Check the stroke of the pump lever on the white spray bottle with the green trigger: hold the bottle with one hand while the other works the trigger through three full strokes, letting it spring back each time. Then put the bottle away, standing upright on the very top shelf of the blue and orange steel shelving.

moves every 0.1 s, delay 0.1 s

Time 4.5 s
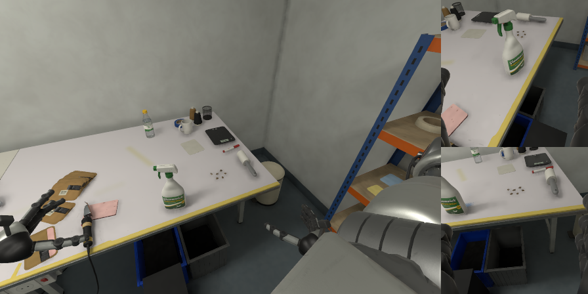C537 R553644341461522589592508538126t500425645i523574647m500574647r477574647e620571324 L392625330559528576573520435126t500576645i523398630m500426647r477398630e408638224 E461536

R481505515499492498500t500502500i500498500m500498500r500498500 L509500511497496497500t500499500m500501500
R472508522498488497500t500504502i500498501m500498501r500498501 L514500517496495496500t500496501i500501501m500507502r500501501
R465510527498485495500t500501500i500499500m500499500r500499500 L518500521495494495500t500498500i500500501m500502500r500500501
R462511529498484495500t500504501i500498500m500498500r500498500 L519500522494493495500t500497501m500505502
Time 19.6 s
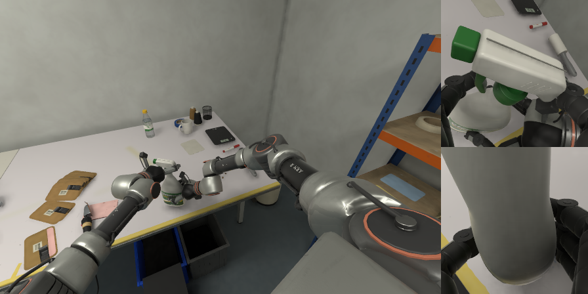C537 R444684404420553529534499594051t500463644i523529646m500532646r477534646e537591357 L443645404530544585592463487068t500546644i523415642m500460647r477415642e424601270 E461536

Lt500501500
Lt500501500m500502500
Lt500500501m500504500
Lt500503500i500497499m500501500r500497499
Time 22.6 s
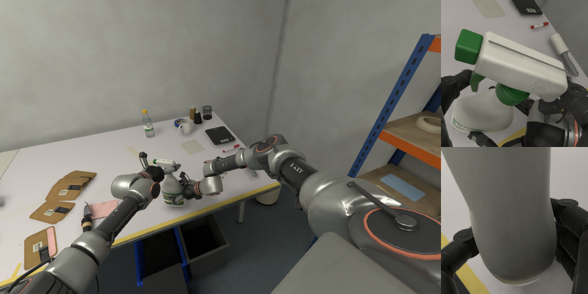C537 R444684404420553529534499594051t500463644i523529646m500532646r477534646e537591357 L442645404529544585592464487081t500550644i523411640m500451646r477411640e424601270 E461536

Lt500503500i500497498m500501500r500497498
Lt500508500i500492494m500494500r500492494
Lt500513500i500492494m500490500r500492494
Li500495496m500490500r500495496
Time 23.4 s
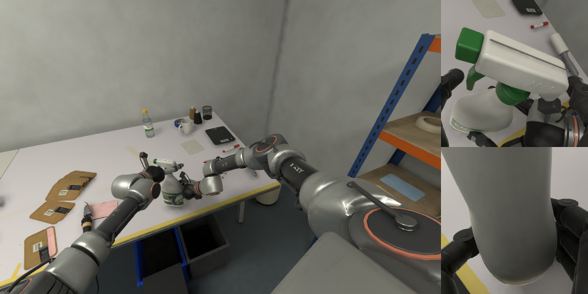C537 R444684404420553529534500594051t500463644i523529646m500532646r477534646e537590357 L442645404529544585592464487102t500561645i523404635m500441647r477404635e424601270 E461536

L495492485t500502500m500498500
L492488477
L491485472t500503500i500496497m500498500r500496497
L488483469500500501500i500496496m500498500r500496496
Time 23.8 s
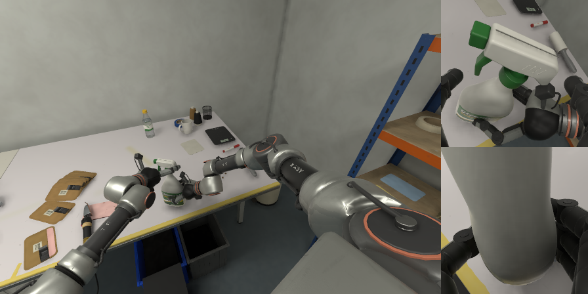C537 R444684404420553529534500594051t500463644i523529646m500532646r477534646e537590357 L440641396529545585593465487105t500562645i523402633m500439647r477402633e416609263 E461536

L485482467500499501500t500502500i500496496r500496496e468515472
L481480465499499502500i500497497r500497497
L477479464498499503500t500501500m500499500
L476478464498498503500
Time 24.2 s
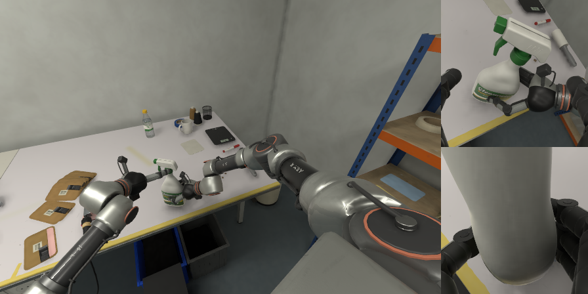C537 R444684404420553529534500594051t500463644i523529646m500532646r477534646e537590357 L432632382525547585594467490108t500564645i523398629m500438647r477398629e402616251 E461536

L476478464498498503500t500501500m500499500
L476478463498499503500e469496474
L476478464498499503500t500501500m500499500e469493474
L476478464498498504500e472492475
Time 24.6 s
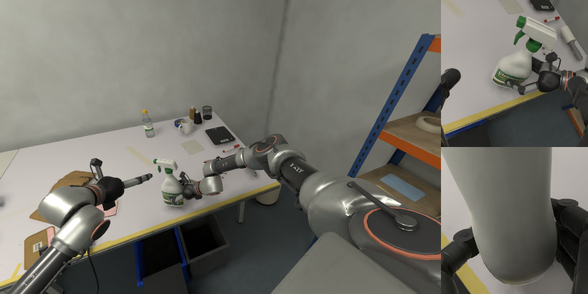C537 R444684404420553529534500594051t500463644i523529646m500532646r477534646e537590357 L420623366520550584596472494110t500565645i523398629m500437647r477398629e389618239 E461536

L476478463497498504500t500501500m500499500e473491475
L475478463497498503500e474489475
L476478464498498503500m500499500e475487474
L476478464498499504500
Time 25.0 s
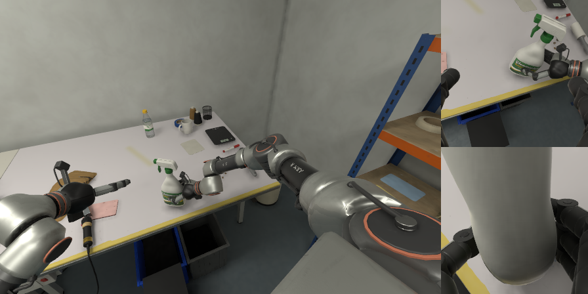C537 R444684404420553529534500594051t500463644i523529646m500532646r477534646e537590357 L409613350514554583597477499113t500566645i523398629m500436647r477398629e377614227 E461536

L475478464497499504500t500501500m500499500
L475478464497498503500
L476478463497498503500m500499500
L476478463497498504500e479480471
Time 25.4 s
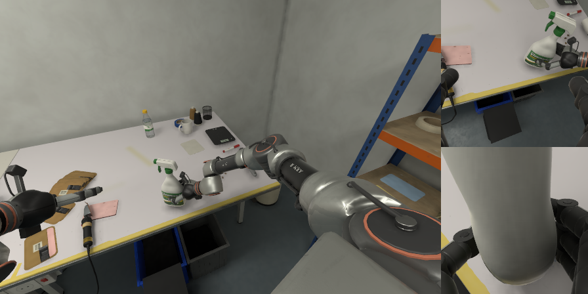C537 R444684404420553529534500594051t500463644i523529646m500532646r477534646e537591357 L398604334508557582598483503115t500567645i523398629m500435647r477398629e367608215 E461536

L476478463497498504500t500501500m500499500e480478470
L476478464497498503500e483478469
L475478464498498503500m500499500e485477467
L475478463498498504500
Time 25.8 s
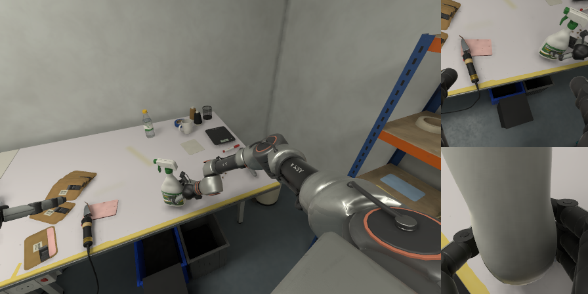C537 R444684404420553529534500594051t500463644i523529646m500532646r477534646e537591357 L386594318502560580599488507117t500568644i523398629m500434647r477398629e359599201 E461536

L476478463497498504500t500501500m500499500
L476478464497498503500
L476478464497498503500
L476478463497498504500
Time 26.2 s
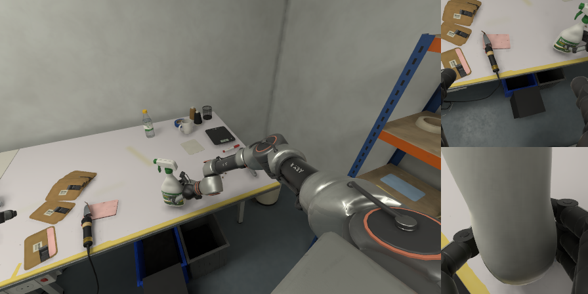C537 R444684404420553529534500594051t500463644i523529646m500532646r477534646e537590357 L375584302495562578599494511119t500569644i523398629m500433646r477398629e354589186 E461536

L476479464498498504500
L480482470
L486486478499499502500
L493493489
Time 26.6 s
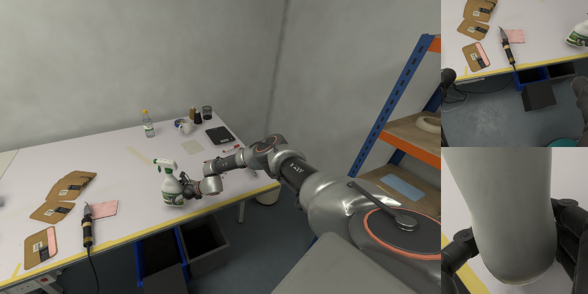C537 R444684404420553529534499594051t500463644i523529646m500532646r477534646e537590357 L365576288490564577599499513119t500569644i523398629m500432646r477398629e353579170 E461536

L498498497
hold
hold
hold
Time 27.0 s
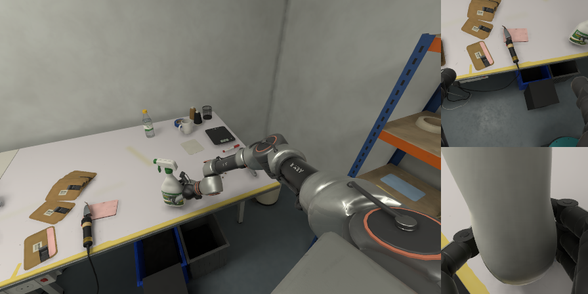C537 R444684404420553529534500594051t500463644i523529646m500532646r477534646e537590357 L364575286489564576599500514119t500569644i523398629m500432646r477398629e353576166 E461536

hold
hold
L500500498
hold
hold
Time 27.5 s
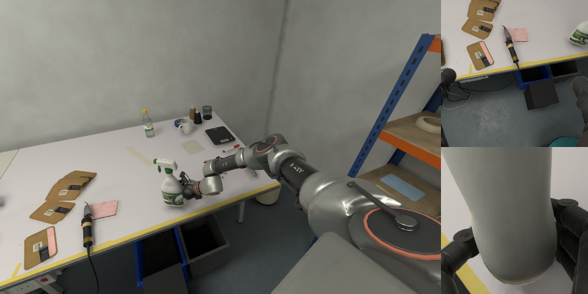C537 R444684404420553529534500594051t500463644i523529646m500532646r477534646e537590357 L364575286489564576599500514119t500569644i523398629m500432646r477398629e353576166 E461536

hold
B500499495
B499497485
L501499500 B498494474
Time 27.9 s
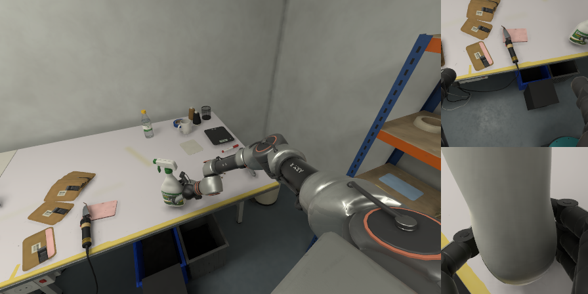C537 R444684404420553529534499594051t500463644i523529646m500532646r477534646e537590358 L364575286489564576599500514119t500569644i523398629m500432646r477398629e354576166 E461536

B498491464
B498489455
B497487446
B497484439
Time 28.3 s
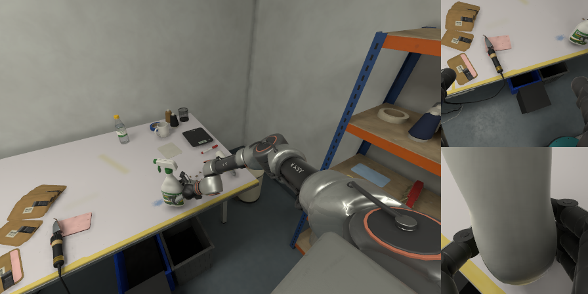C537 R444684404420553529534499594051t500463644i523529646m500532646r477534646e534590357 L364575286489564576599500514119t500569644i523398629m500432646r477398629e354576163 E461536

B499482434
B499480429
B499479425
B501478424
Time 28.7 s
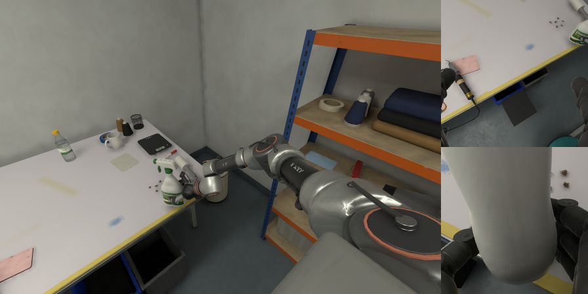C537 R445684404420553529534499594051t500463644i523529646m500532646r477534646e533590357 L364575286490564576599500514119t500569644i523398629m500432646r477398629e354576161 E461536

B503478424
B504478424
B505479427
B506480431
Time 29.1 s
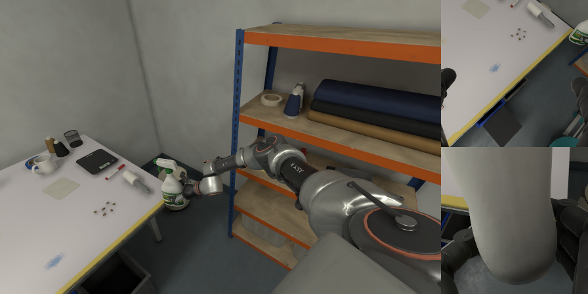C537 R444684404420553529534499594051t500463644i523529646m500532646r477534646e533590357 L364575286489564576599500514119t500569644i523398629m500432646r477398629e354576161 E461536

L501499498500500500500 B507482436
B507484443
B506487451
B506490460
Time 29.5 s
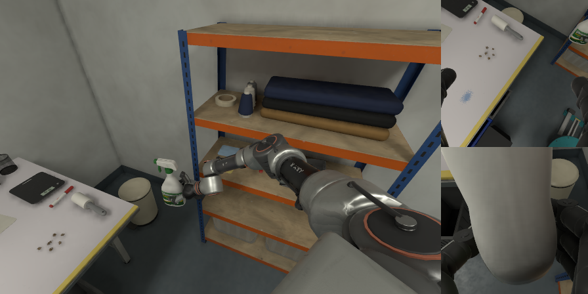C537 R444684404420553529534500594051t500463644i523529646m500532646r477534646e534590356 L364575286489564576599500514119t500569644i523398629m500432646r477398629e354576162 E461536

R499497498500500500500 B505492469
R499497498 B503494479
B501497489
hold
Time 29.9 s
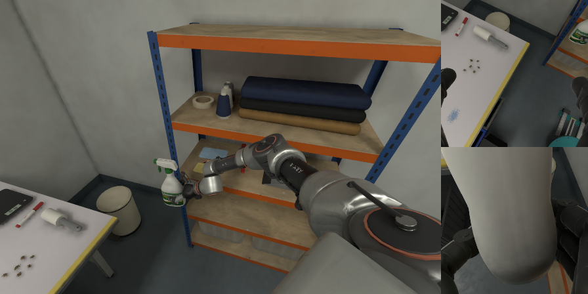C537 R444684404420553529534500594051t500463644i523529646m500532646r477534646e536590357 L364575286489564576599500514119t500569644i523398629m500432646r477398629e353576165 E461536

B501500499
B501500497
B500499495
B501498493
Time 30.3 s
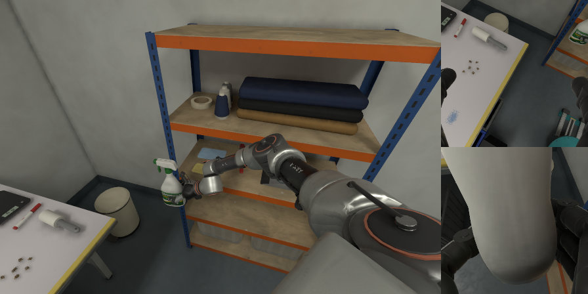C537 R444684404420553529534500594051t500463644i523529646m500532646r477534646e537590358 L364575286490564576599500514119t500569644i523398629m500432646r477398629e354576167 E461536

B502498492
B502497490
B502497489
B502497488
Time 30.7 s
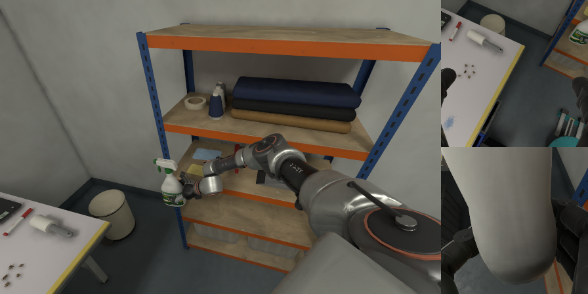C537 R444684404420553529534500594051t500463644i523529646m500532646r477534646e536590357 L364575286489564576599500514119t500569644i523398629m500432646r477398629e353576166 E461536

B502497487
B503497486
B503497485
B502496484
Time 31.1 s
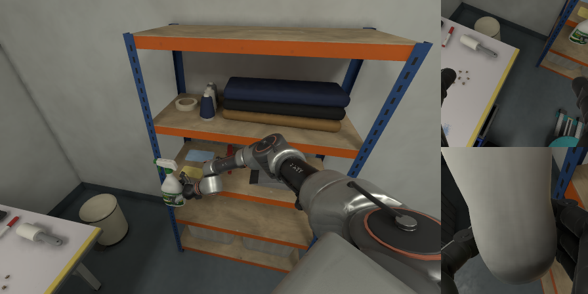C537 R444684404420553529534500594051t500463644i523529646m500532646r477534646e536590357 L364575286489564576599500514119t500569644i523398629m500432646r477398629e353576165 E461536

B502496483
B504497483
B504497483
B503496483
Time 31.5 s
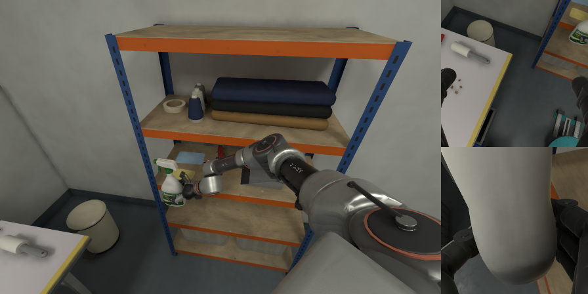C537 R444684404420553529534500594051t500463644i523529646m500532646r477534646e536590357 L364575286489564576599500514119t500569644i523398629m500432646r477398629e353576165 E461536

B503496483
B503497484
B503497484
B503497484
